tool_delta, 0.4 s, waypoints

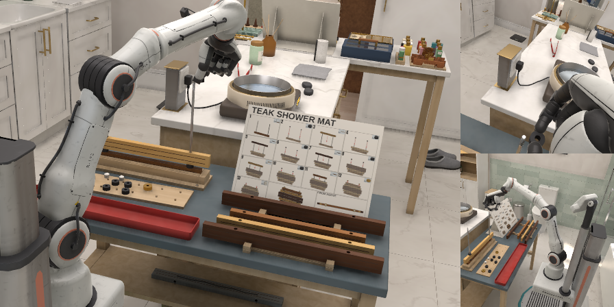R -53 513 1662, -32 94 9, 27 0 96, 7, tips 25 46 154, 26 84 156, 9 64 89, -14 60 80, -31 59 72. Base. Camera 856, 3 41 91, 100 -7 0

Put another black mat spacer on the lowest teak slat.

R509501503500500500493t501505498i500496498m500500500r500500500l501499501 B500500500
